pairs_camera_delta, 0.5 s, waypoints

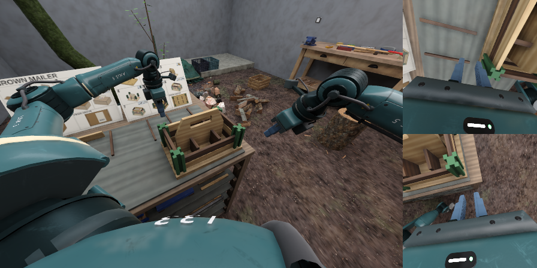R 237 -7 454, -21 41 89, 88 -32 35, 20. L -178 -97 596, 1 72 69, 48 60 -64, 26. Base. Head 29 43. Camera 489, 0 -73 -68

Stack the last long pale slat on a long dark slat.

R: position x=+0 y=+0 z=+0 | L: position x=-200 y=+34 z=-5 rotation rx=-0.6 ry=-0.3 rz=+0.4 | base forward=+0 left=+0 turn_left=+0.0 | head pan=-0.1 tilt=+0.0
